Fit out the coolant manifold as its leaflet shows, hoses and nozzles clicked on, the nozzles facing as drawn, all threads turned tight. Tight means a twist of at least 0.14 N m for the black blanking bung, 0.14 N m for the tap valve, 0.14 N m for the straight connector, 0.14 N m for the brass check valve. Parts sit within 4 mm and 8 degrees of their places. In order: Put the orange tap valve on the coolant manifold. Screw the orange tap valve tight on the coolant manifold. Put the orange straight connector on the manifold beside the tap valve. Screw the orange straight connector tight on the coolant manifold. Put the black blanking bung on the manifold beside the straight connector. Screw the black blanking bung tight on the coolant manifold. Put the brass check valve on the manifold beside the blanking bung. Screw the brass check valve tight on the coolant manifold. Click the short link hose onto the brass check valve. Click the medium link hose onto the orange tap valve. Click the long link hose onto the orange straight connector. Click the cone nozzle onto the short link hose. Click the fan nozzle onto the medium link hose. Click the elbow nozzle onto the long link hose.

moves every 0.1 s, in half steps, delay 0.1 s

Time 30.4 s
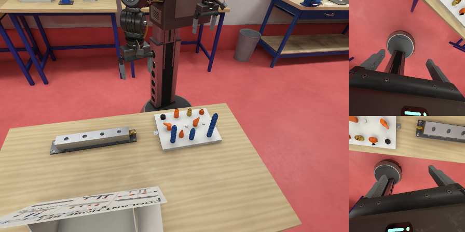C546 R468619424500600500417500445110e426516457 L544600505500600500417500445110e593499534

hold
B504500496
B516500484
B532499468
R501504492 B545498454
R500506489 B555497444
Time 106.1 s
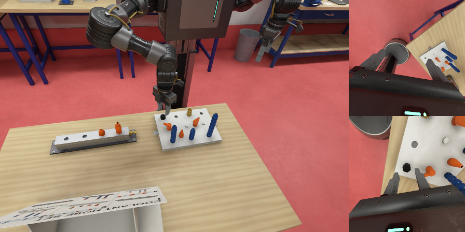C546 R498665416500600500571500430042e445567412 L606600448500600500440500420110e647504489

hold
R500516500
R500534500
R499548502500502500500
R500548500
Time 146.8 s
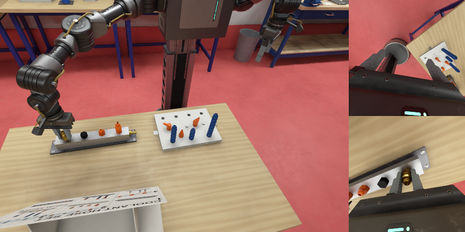C546 R398668372500600500401500513023e417580426 L606600448500600500440500420110e647504489

R500502500500614500500e501500498
R500502500500616500500
R500502500500608500500
R500502500500570500500
R500502500500530500500
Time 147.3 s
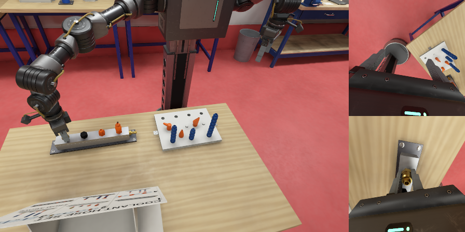C546 R398668372500600500453500588023e418582426 L606600448500600500440500420110e647504489

hold
hold
R500502500500498500513
hold
hold
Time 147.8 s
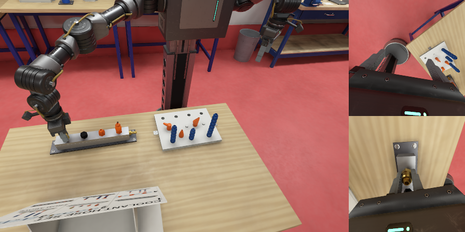C546 R398668372500600500459500591033e418582426 L606600448500600500440500420110e647504489

hold
R500500500500492500500
R500498500500456500500
R500496500500414500500
R500496500500390500500
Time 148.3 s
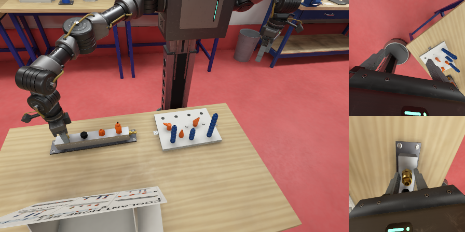C546 R398668372500600500434500576036e418581426 L606600448500600500440500420110e647504489

R500498500500384500500e488478503
R500500500500384500500
R501500503500384500500
R502500501500384500500
R500500500500384500500
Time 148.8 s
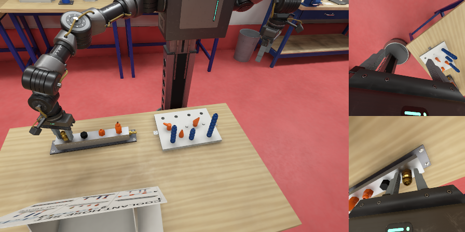C546 R398668372500600500401500484036e415577427 L606600448500600500440500420110e647504489

R500498500500386500500
R500498500500386500500
R500498500500384500500
R500500500500384500500
R500500500500384500500e500496500
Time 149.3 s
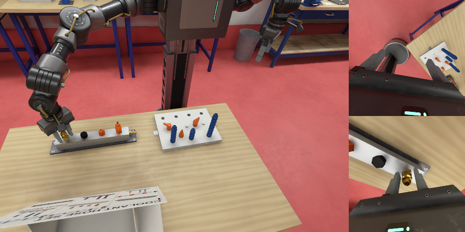C546 R398668372500600500459500409036e415573427 L606600448500600500440500420110e647504489

R500500500500384500500
R500500500500384500500e502504501
R500500500500384500500
R499500502500384500500e500504500
R500498500500382500500
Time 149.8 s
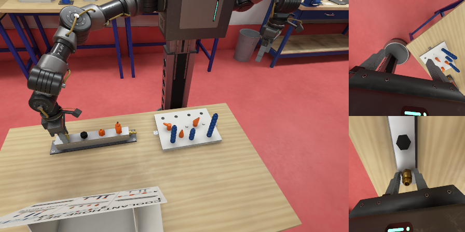C546 R398668372500600500556500417036e415573427 L606600448500600500440500420110e647504489

R500500500500384500500e500502500
R503500499500384500500e502502501
R500500500500384500500
R500498500500382500500e500500500
R500500500500384500500
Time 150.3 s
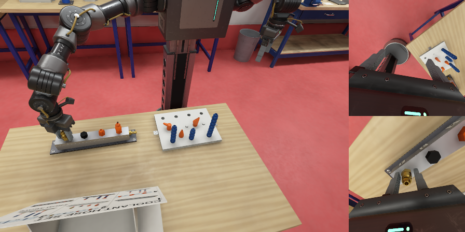C546 R398668372500600500600500503036e415573426 L606600448500600500440500420110e647504489

R499500502500384500500e497504501
R500498500500384500500
R499500502500392500464e497500501
R500500500501428498500
hold
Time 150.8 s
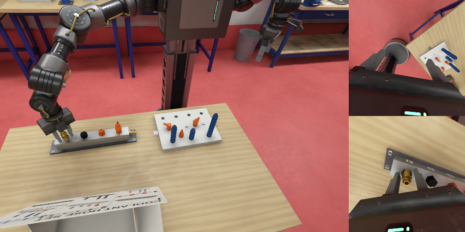C546 R398668372500600500560500580028e415573427 L606600448500600500440500420110e647504489

R500500500500494500500
hold
hold
R502500501500508500500
R502500501500546500500
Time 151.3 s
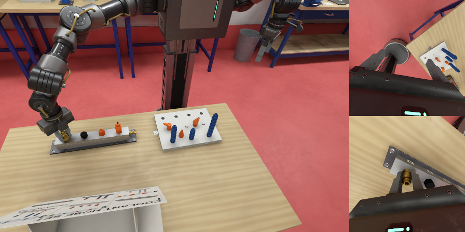C546 R398668372500600500559500581023e415573427 L606600448500600500440500420110e647504489

R502500501500586500500
R502500501500612500500
R502500501500618500500
R502500501500618500500
R500500500500616500500
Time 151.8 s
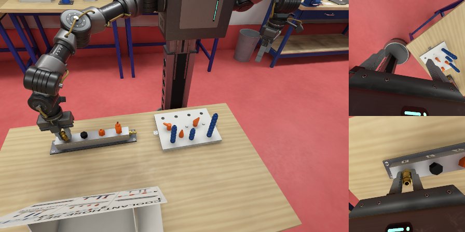C546 R398668372500600500600500506023e416577427 L606600448500600500440500420110e647504489

R500500500500616500500
R500500500500614500500
R500500500500616500500
R502500501500618500500
R502500501500614500500e498502499
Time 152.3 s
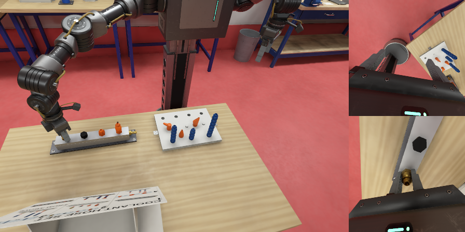C546 R398668372500600500559500419023e417581426 L606600448500600500440500420110e647504489

R502500501500616500500
R500500500500616500500e500500500
R500500500500616500500e499500497
R500500500500616500500e497496501
R502500501500616500500
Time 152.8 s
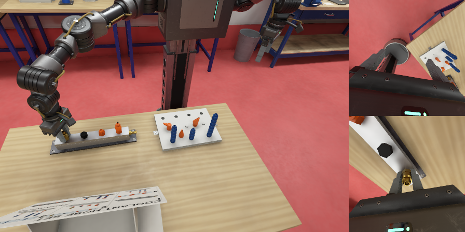C546 R398668372500600500473500404023e417581426 L606600448500600500440500420110e647504489

R502500501500618500500e501502498
R502500501500616500500e502500496
R502500501500616500500e499498497
R502500501500616500500
R502500501500616500500e499500497
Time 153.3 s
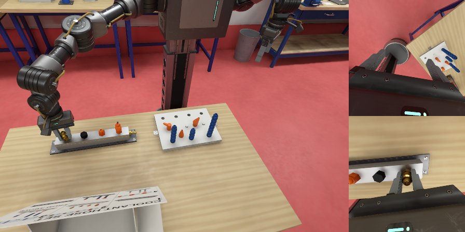C546 R398668372500600500402500482023e417581426 L606600448500600500440500420110e647504489

R502500501500616500500e499496497
R502500501500616500500
R502500501500616500500e503502499
R502500501500616500500e500500500
R502500501500610500500
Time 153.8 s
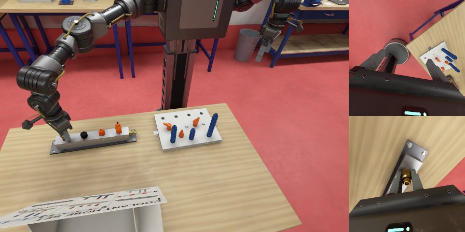C546 R398668372500600500432500573023e417580426 L606600448500600500440500420110e647504489

R502500501500572500500
R502500501500530500500
hold
hold
R502500501500500500513
hold
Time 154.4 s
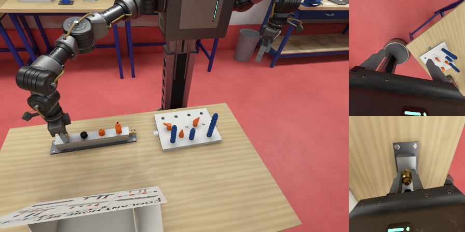C546 R398668372500600500459500591023e418581426 L606600448500600500440500420110e647504489

hold
hold
R498498499500492500500
R498498499500454500500
R500498500500414500500
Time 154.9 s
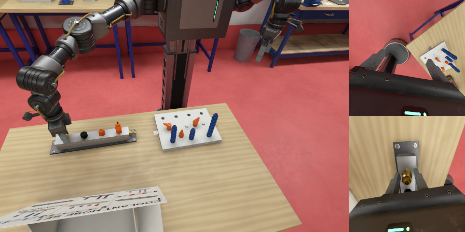C546 R398668372500600500455500589036e418581426 L606600448500600500440500420110e647504489

R499500502500388500500
R501500503500384500500
R500500500500384500500e492482503
R500500500500382500500
R500500500500382500500
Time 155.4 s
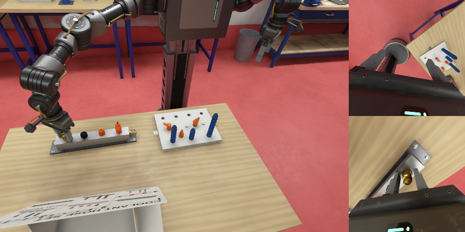C546 R398668372500600500401500515036e416577427 L606600448500600500440500420110e647504489

R502498501500384500500
R500498500500384500500
R500498500500384500500
R500500500500386500500
R500500500500384500500
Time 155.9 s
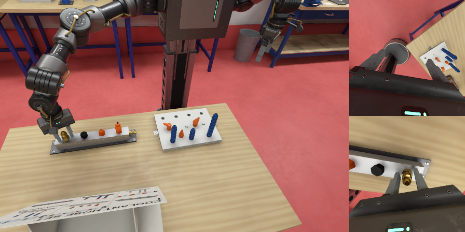C546 R398668372500600500434500425036e415574427 L606600448500600500440500420110e647504489

R499500502500384500500e499498497
R500500500500384500500
R500500500500384500500e503504499
R501498498500382500500
R500500500500384500500e502504501
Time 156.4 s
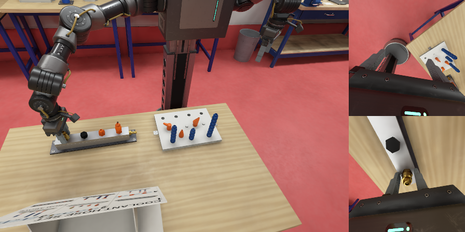C546 R398668372500600500528500404036e415573426 L606600448500600500440500420110e647504489

R500500500500384500500
R501500503500384500500e498502504
R500498500500382500500
R499500502500384500500e499504502
R500500500500384500500
